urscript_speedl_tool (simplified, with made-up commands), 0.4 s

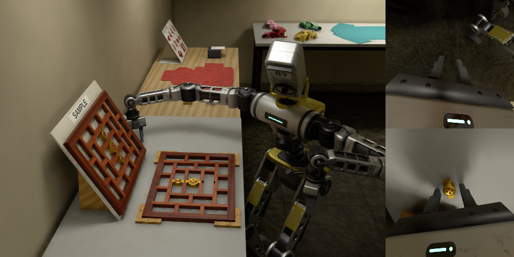R -303 1004 1730, 8 99 -15, 90 -1 43, 46. L 401 931 1114, 0 100 0, 44 0 90, 29. Base. Camera 1028, -1 48 88, 100 2 0

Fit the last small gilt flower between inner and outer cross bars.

right: speedl(in_tool([0.003, 0.000, 0.010, 0.00, 0.00, 0.00]), a=5)
right: rq_move(242)
left: speedl(in_tool([0.000, 0.000, 0.000, 0.00, 0.00, 0.00]), a=5)
left: rq_move(188)
set_base([0.000, 0.000, 0.000])
